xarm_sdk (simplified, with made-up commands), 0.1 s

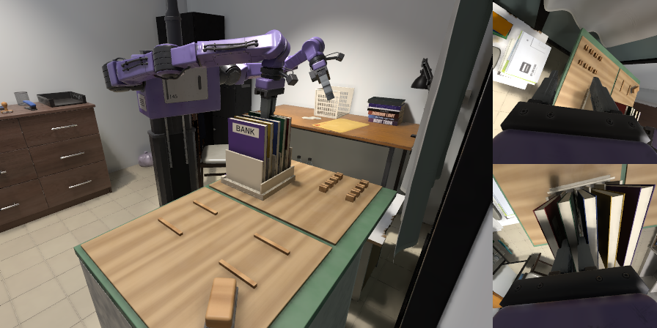R 550 97 238, -8 -2 -100, 24 -97 0, 16. L 532 428 282, 60 -11 -79, 42 -79 44, 60. Base. Camera 1206 -449 433, -75 53 -40, 58 82 0
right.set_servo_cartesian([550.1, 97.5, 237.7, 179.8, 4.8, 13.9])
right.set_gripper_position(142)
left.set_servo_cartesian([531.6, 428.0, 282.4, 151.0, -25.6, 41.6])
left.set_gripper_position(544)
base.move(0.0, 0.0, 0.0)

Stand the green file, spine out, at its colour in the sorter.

right.set_servo_cartesian([550.3, 98.0, 232.2, 179.8, 4.8, 13.9])
right.set_gripper_position(0)
left.set_servo_cartesian([531.1, 427.7, 282.7, 151.0, -25.7, 41.6])
